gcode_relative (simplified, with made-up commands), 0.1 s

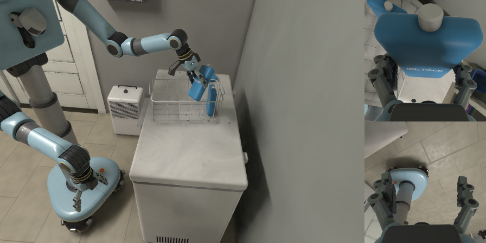R 514 -242 888, -1 0 -100, 0 -100 0, 104. L 678 348 1107, 49 14 -86, 72 -62 31, 96. Camera 974 -475 1682, -30 66 -68, 89 46 5

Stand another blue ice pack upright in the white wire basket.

T2 G91 G1 X-1.2 Y12.9 Z0.6 A3.3 B-1.5 C-0.8 S85.9
